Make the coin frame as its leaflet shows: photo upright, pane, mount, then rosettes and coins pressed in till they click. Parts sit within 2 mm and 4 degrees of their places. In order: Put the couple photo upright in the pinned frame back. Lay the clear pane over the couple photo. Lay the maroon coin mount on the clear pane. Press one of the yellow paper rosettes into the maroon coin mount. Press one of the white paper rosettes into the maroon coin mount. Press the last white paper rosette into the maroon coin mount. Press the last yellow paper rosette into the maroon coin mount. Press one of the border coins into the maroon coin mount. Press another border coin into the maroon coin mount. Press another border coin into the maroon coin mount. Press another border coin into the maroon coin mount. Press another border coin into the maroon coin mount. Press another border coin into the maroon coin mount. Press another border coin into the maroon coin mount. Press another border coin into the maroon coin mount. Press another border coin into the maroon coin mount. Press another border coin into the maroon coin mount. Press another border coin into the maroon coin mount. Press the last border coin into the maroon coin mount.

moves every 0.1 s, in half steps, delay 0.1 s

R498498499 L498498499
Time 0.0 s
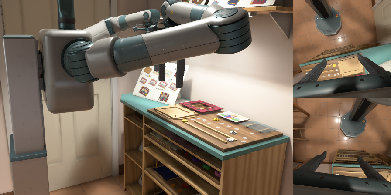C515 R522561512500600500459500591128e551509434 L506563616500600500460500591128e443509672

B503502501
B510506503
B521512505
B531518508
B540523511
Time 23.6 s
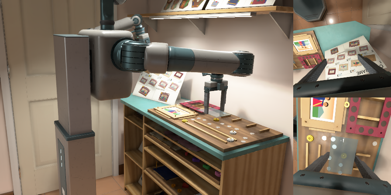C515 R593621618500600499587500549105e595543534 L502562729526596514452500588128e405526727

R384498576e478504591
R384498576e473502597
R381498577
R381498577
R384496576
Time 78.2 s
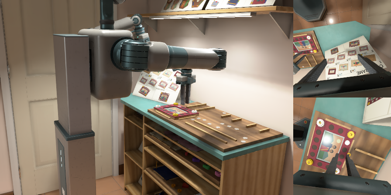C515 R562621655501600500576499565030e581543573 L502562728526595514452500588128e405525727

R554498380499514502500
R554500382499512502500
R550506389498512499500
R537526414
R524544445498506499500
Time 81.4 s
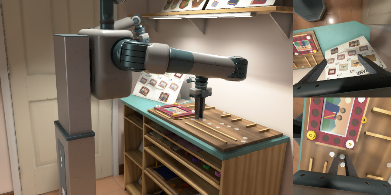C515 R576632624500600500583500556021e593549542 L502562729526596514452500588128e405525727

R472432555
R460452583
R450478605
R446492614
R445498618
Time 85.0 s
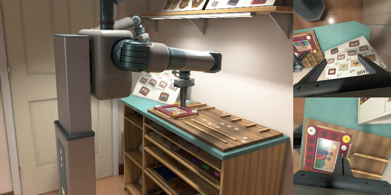C515 R558627663500600499583500556003e576547580 L502562729526596514452500588128e405525727

R499506497
R499522497
R500528496
hold
R500520496
hold
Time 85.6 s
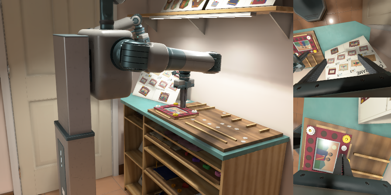C515 R558629663500600500583500556003e576548580 L502562728526595514452500588128e405525727

hold
hold
R500494496
R504472491
R524456465500496500500
R547446433500494500500
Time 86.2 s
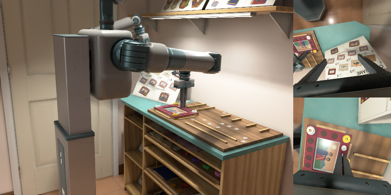C515 R559628663500600499583501556003e576548580 L502563729526596514452500588128e405526727

R567460400500492500500
R578478386500492500527
R586492382500490500500
R588498381500490500500
R588500381499490502500
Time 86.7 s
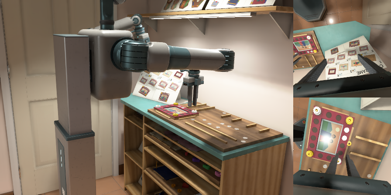C515 R572621645500600500580500560030e587543562 L502562728526595514452500588128e405525727

R587498379499490502500
R588498377499490502500
R588498377498490499500
R587498379498490499500e517490392
R583502384498490499500e510494396
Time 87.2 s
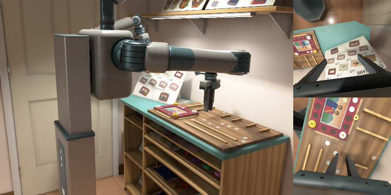C515 R590621621500600500575500566030e595542536 L502562729526595514452500588128e405526727

R567520405e505502417
R550540430500494500500
R528548460
R513542480
R503526493
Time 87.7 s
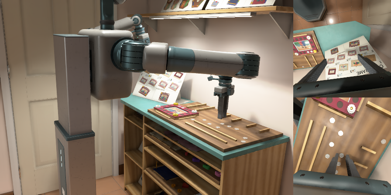C515 R603626603500600500572500570030e596543520 L502562728526595514452500588128e405526727

hold
hold
hold
hold
R499510497
R498520495
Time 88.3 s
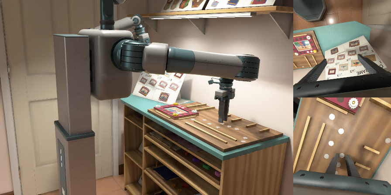C515 R604630603500600500571500570030e596545519 L502562729526595514452500588128e405526727

R498524495
R500516496
hold
R501502498
R499502497500502500497
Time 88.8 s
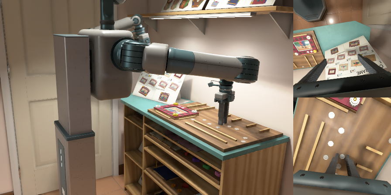C515 R604633603500600500571500570030e596547520 L502562729526595514452500588128e405526727

hold
R499502497500500500497
hold
R499502497500500500497
hold
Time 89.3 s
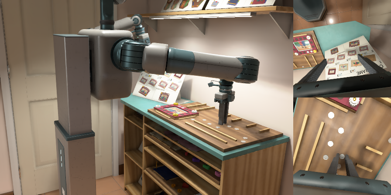C515 R604633603500600500572500570025e595547519 L502562729526595514452500588128e405526727

R499502497500500500497
hold
R499492497
R499472497
R492448508
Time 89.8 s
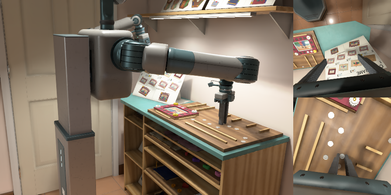C515 R604633603500600500572500570021e596547519 L502562729526596514452500588128e405526727

R479426524
R457432549
R438456573
R424480594
R419494602
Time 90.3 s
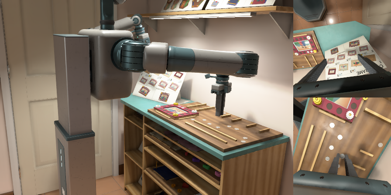C515 R599622609500600500572500570021e596542525 L502562728526595514452500588128e405526727

R415498605
R416498603e477502614
R414498602
R416498603
R413498604
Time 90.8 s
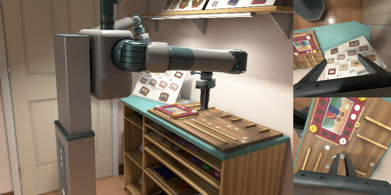C515 R582621631500600499572500570021e592542547 L502562729526596514452500588128e405525727

R416498603
R424504594
R436516577
R455526553
R475528526
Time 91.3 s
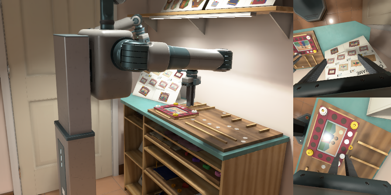C515 R566622651500600499572501570021e584544569 L502562729526596514452500588128e405525727

R490522509
hold
hold
hold
hold
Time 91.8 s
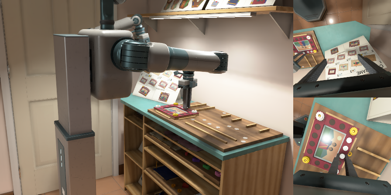C515 R563627655500600500572500570021e581547572 L503562729526596514452500588128e405525727

R502504496500500500492
R502508496
R502510494
R502508496500500500510
R499504497500500500505
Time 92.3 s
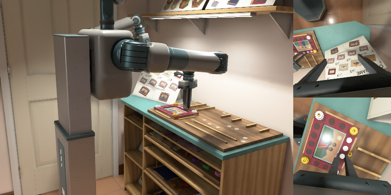C515 R563628655500600500572500570021e581547572 L502562729526596514452500588128e405525727

R499502497
hold
hold
R499494497
R499490497
R499488497
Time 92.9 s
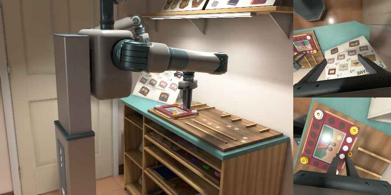C515 R563629655500600500572500570026e581548572 L502562729526596514452500588128e405525727

hold
hold
hold
R499498497500500500481
hold
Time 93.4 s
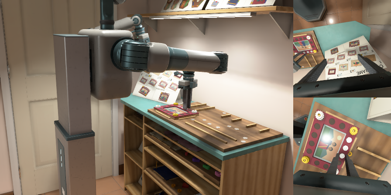C515 R563627655500600500572500570026e581547572 L502562729526596514452500588128e405525727

hold
hold
R499506497
R499520497
R499526497
R499522497
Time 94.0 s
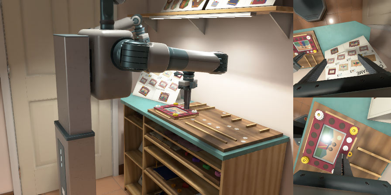C515 R563628655500600499572501570003e581548573 L502562729526595514452500588128e405525727

hold
R500520496500500500500
hold
hold
R500498496
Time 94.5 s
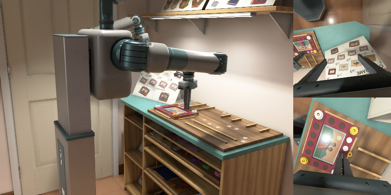C515 R563629655500600500572500570003e581548573 L502562728526595514452500588128e405525727

R503478493
R519460471
R537446444
R558456416
R571476398500500500527
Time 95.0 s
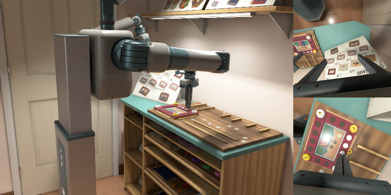C515 R566624652500600500572500570003e583545569 L503563729526596514452500588128e405525727

R579490393
R581498389
R581498389
R581498389
R581498389e522488394
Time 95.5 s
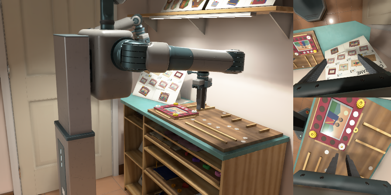C515 R581621631500600500572500570030e592543547 L503562729526596514452500588128e405525727

R582498387e517490396
R582498387
R581498389
R580500391
R576504396
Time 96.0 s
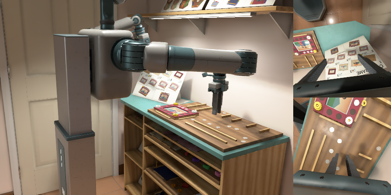C515 R598621609500600500572500570030e596541524 L502562729526595514452500588128e405525727

R557522418
R537542444
R519548471
R508540486
R502524494
